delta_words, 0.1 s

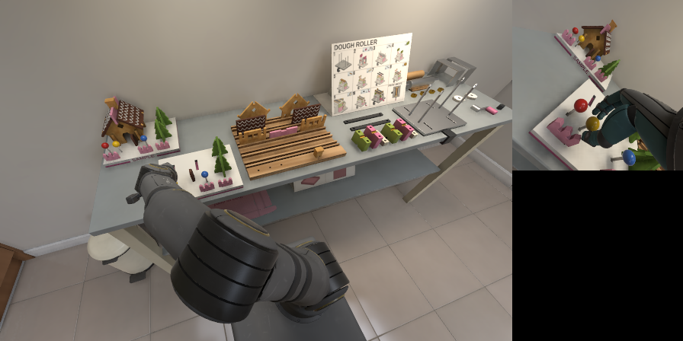R -269 545 375, 0 99 10, -31 -10 95, 32, tips 13 17 105, 18 61 105, 4 62 105. Base. Head -18 52. Camera 1472, 0 79 62, 100 0 0

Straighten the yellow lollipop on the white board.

R right 0 close 9t500506500i500495500m500496500 B500500500
